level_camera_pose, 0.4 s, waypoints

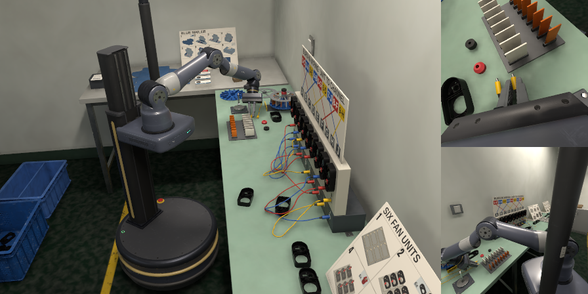R 111 941 1996, -11 77 -63, -98 0 18, 10. Base. Camera 956, -3 49 87, 100 6 0
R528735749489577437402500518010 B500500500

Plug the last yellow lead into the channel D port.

R530701751504574433400500495000
